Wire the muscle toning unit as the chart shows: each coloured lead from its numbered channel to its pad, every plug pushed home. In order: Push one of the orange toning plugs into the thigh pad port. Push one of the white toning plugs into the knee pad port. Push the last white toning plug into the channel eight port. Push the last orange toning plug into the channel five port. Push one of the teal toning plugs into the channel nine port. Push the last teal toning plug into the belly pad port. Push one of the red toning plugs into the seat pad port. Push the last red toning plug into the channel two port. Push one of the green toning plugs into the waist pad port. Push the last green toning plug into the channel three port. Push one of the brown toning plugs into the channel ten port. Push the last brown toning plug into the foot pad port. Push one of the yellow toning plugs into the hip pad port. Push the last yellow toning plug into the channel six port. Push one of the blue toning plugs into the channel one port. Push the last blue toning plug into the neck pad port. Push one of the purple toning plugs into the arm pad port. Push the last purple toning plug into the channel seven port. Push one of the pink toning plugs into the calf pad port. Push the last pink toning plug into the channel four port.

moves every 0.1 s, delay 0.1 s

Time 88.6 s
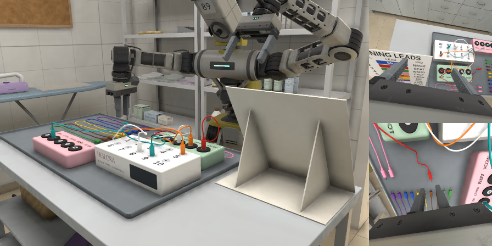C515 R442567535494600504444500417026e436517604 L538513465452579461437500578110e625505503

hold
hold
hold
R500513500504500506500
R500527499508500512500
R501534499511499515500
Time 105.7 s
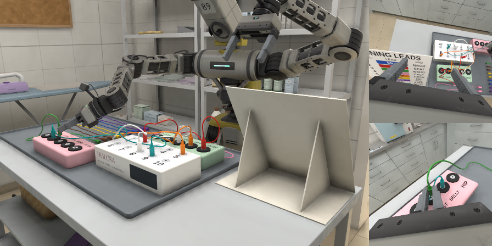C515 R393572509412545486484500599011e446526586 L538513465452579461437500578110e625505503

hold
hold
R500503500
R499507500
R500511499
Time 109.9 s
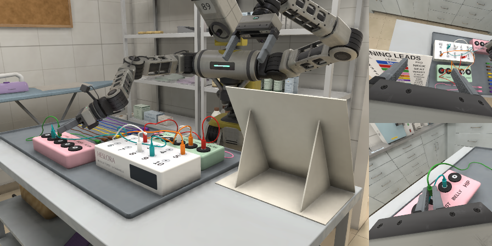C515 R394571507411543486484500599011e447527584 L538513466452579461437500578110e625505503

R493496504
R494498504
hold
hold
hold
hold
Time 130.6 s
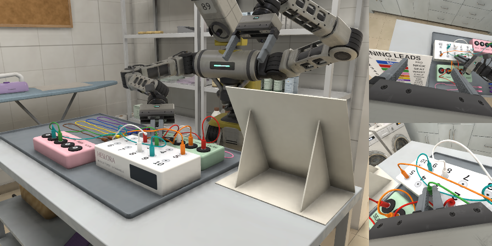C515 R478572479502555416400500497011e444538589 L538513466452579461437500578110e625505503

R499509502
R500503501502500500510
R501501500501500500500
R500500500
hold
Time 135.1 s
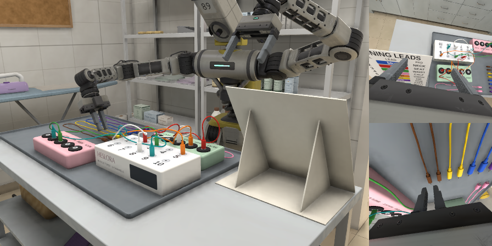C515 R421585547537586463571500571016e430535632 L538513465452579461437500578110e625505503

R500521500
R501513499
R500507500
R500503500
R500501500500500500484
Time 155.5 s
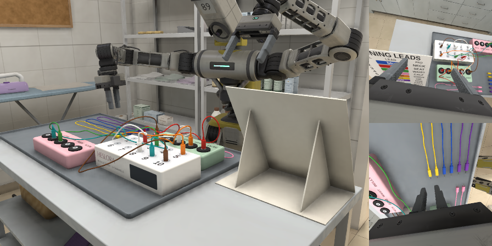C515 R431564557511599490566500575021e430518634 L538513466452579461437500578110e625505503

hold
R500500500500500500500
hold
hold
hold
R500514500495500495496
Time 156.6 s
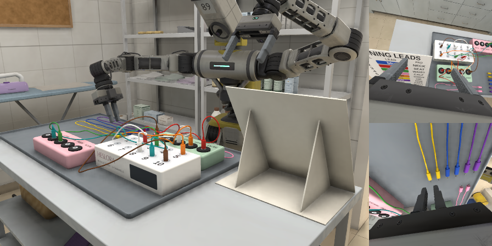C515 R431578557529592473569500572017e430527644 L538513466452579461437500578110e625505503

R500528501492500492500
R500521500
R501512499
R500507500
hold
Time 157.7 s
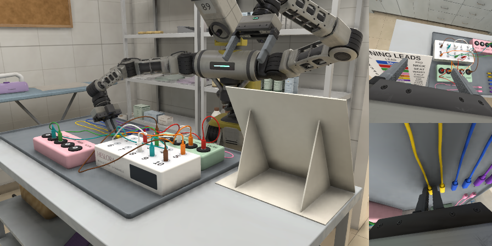C515 R431593557541582460569500572011e431533646 L538513465452579461437500578110e625505503

R498482499504495504500
R493468496508490510500
R489456494511485515500
R485448492513481518500
R482447491513480520500e499470458
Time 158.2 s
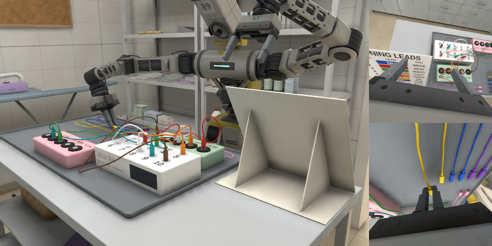C515 R428581556535590474558501581011e430528639 L538513465452579461437500578110e625505503

R478452488512481521500e503468459
R473460486510481522500
R468469483508480522500
R463475481506480523500
R459481479505481524500
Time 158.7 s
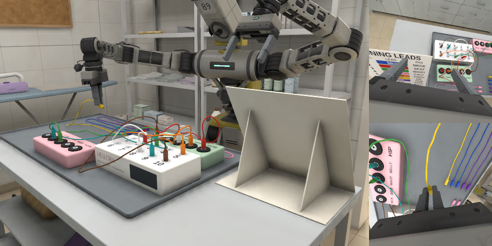C515 R416557549502600499526500597011e432514619 L538513465452579461437500578110e625505503

R457486477503481524500
R454494476501480524500
R452501475499480525500
R451506475497480525500
R453508476496480524500
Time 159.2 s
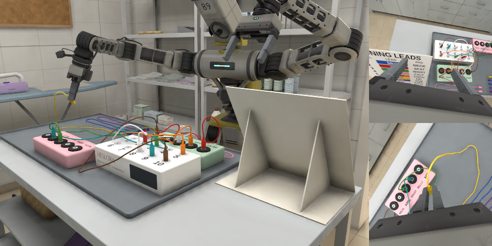C515 R393552537461592496491500600011e436510607 L538513465452579461437500578110e625505503

R457513478494480523500
R462520481493480523500
R474528488491481522500
R488533494491483519500
R498531498494488511500e494516520
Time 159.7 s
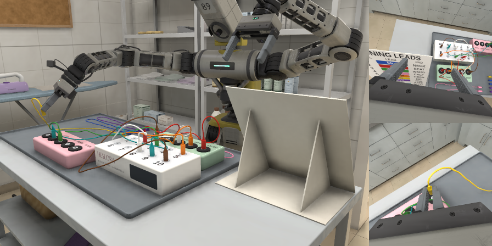C515 R374558526434570472460499592011e433518611 L538513465452579461437500578110e625505503

R501524499497494505500e498509509
R501513499
hold
hold
hold
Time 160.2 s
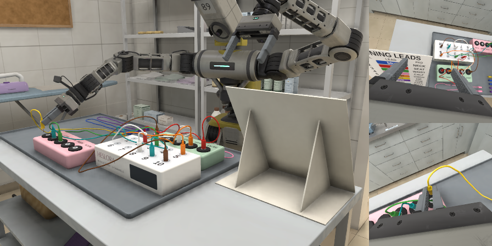C515 R372570525430557457448500585011e431523616 L538513465452579461437500578110e625505503

R507503501
R512505501499500501500
R509506501
R503506501500500500500
R501507500
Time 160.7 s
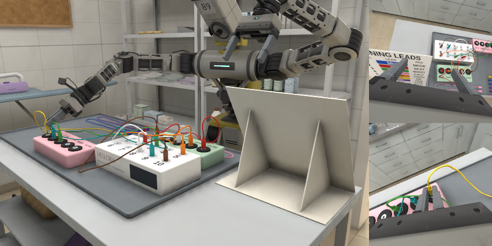C515 R376572526429556457448500585011e431524618 L538513465452579461437500578110e625505503

R500509500
R500511500
R500515501501500499500
R499518501502500498500
R500518502502500497500
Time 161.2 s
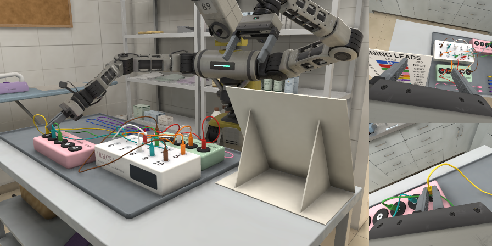C515 R376575526429556457448500585011e431526617 L538513466452579461437500578110e625505503

R500519502
R501515503
R501509502502500498500
R500502500501500499500
R500499500
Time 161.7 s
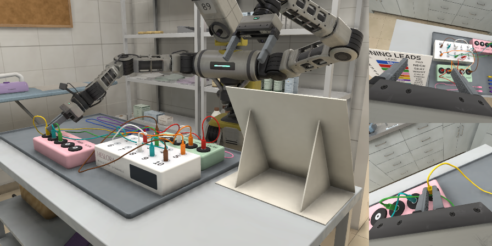C515 R376576526429555456448500585011e431527617 L538513466452579461437500578110e625505503

R500497500
hold
hold
R500504501501500499500
R500511502
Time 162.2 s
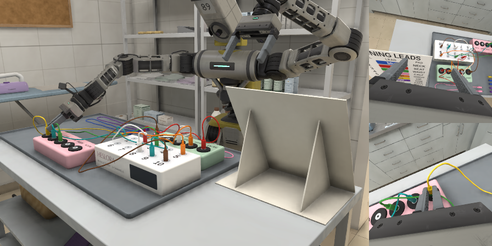C515 R376576526430557457448500585011e431526617 L538513465452579461437500578110e625505503

R501514502501500499500e500502498
R501515503
R501509502502500498500
R500503500501500499510
R500502500
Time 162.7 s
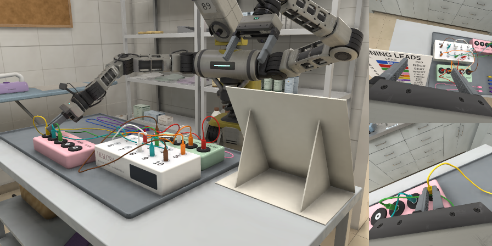C515 R376576526429556456448500585011e431526617 L538513466452579461437500578110e625505503

hold
hold
R501499501
R507493504
R513486508500501499500
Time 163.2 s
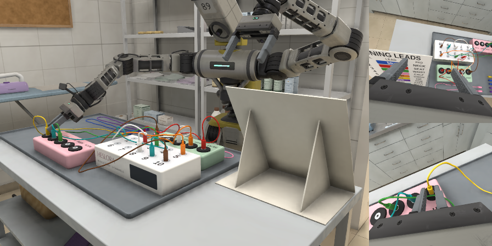C515 R376576526430557457448500585021e431526617 L538513465452579461437500578110e625505503

R517475510502506496500
R518467511505512491500
R520461510506517486500
R522462512507520483500e507473481
R528470515506522481500e508476481
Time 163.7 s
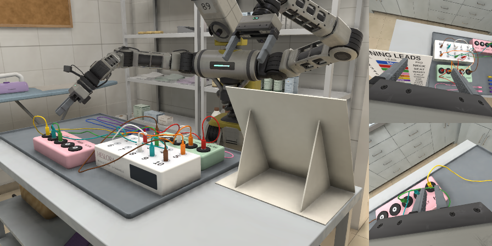C515 R385560532432569474465501594021e431518618 L538513465452579461437500578110e625505503

R534480519505523480500e507482486
R538488522503523479500
R539490523501523480500
R541495524499523480500
R543498525498523480500
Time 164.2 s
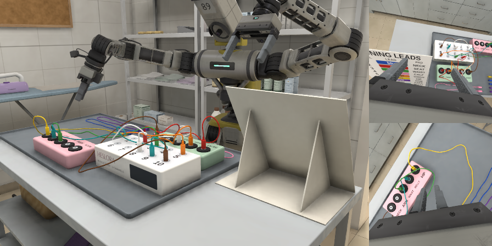C515 R404551543456590501505501600021e434510613 L538513465452579461437500578110e625505503

R543502526497523480500
R543504525495523480500
R542508524493523480500
R540512523492523481500
R534523520490523482500e496515539
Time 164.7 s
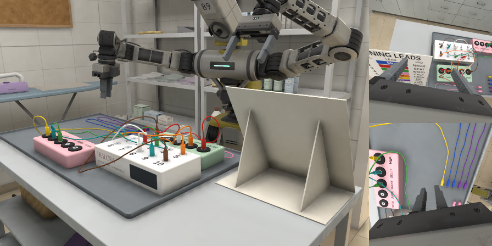C515 R426553556492600503544501590021e431512623 L538513465452579461437500578110e625505503

R527532516489522483500
R518531511491518487500
R509523505494513491500
R504512501496507495500
hold
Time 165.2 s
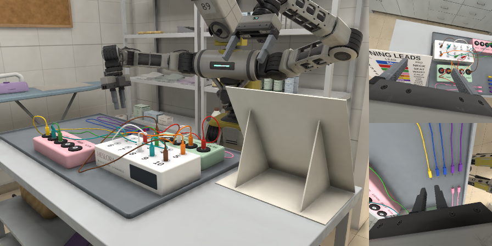C515 R436566562513598487570500571021e430520640 L538513465452579461437500578110e625505503

hold
hold
R500514500495500495500
R501528500489500489500
R500534501486501487500
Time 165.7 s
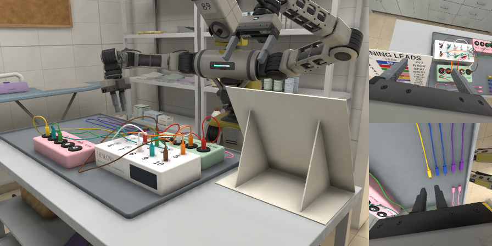C515 R436571562519597482571500571021e430522643 L538513465452579461437500578110e625505503

R500533500486501487500
R501533500486501487500
R501532500487501488500
R500527500492501493500
R500520500
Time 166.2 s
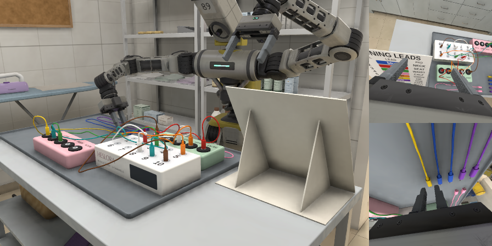C515 R436588562539583460572500570021e432530653 L538513466452579461437500578110e625505503

R501513500
R500507500500500500500
R500503500
R500501500500500500479
hold
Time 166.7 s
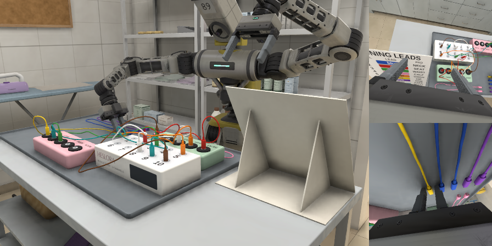C515 R436593562540582459572500570021e433532653 L538513465452579461437500578110e625505503

hold
hold
R500499500
R500493500501498501500
R500486499503495503500
R501475494506488507500
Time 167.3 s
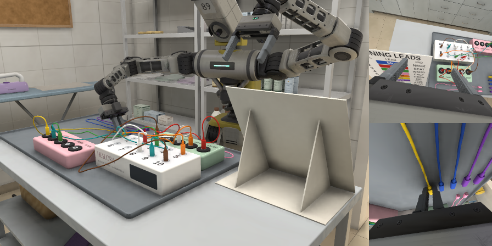C515 R436591562540583461570500571011e433532653 L538513465452579461437500578110e625505503

R501466490509481511500
R501460487511478514500e492481461 Le500500500
R501459486510477515500
R501458485509477516500
R502460484507477517500
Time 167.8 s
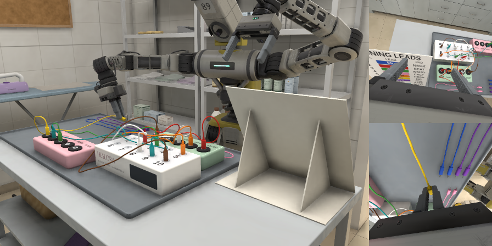C515 R437574557531594484545500589011e430525637 L538513465452579461437500578110e625505503

R502464481505477518500
R502469477504477518500
R503475473502477518500
R503479471501477518500
R503483468499477518500
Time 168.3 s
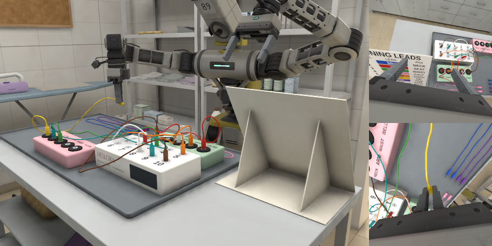C515 R439555545498600500499500600011e432514617 L538513465452579461437500578110e625505503

R504487464497477518500
R504493461496477518500
R504497458494477518500
R505499456492476517500e510494481
R505500456491476516500
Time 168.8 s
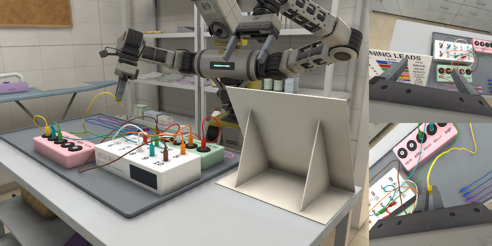C515 R441550525468594486458500591011e438508602 L538513465452579461437500578110e625505503

R505500456490477515500
R505501459489478514500
R503500474492486509500
R501500491
R500500499
